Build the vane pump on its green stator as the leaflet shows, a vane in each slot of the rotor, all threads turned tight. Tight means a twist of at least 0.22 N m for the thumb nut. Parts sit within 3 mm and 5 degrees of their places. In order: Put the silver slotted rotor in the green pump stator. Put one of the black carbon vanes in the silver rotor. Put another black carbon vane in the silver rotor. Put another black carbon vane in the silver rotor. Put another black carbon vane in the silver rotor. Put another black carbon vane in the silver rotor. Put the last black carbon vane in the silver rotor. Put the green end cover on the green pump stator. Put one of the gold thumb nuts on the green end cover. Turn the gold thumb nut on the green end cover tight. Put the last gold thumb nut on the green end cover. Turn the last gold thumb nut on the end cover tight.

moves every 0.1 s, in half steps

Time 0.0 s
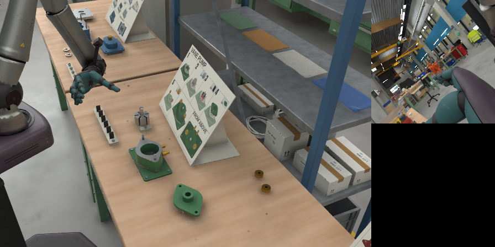C536 R439644488567504426430470435096t515488623i521606624m504606625r487607622l472604602e395573527

R498500498
hold
Ri501500500r500489501l500498501
Ri502500500m501500500r500458494l502476507
Ri502500500m502500500r502437467l506446496
Rm502500500r503451448l507440468
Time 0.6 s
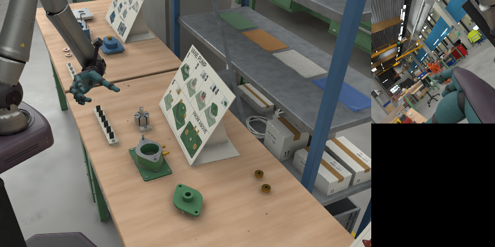C536 R439644488567504426430470435096t515488623i523605624m505606625r488561613l474575609e395573527

Rl505463455
Rl501490466
Rl500500486
Rr500500495l500501494
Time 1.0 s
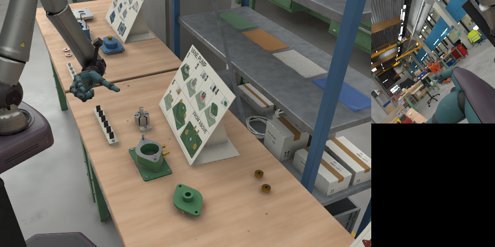C536 R439644488567504426430470435096t515488623i523606624m506606625r490540571l478538563e395573527

B498496500
B493486500
B486473500
B480461500
